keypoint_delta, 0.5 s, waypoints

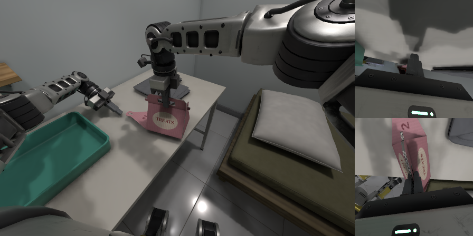R -40 286 354, 0 100 0, 32 0 95, 3. L -285 407 435, 68 69 -23, 32 0 95, 0. Base. Head 11 46. Camera 430, 0 72 70, 100 0 0

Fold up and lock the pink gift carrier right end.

R500500500501500504498500496 L523500492 B500500500
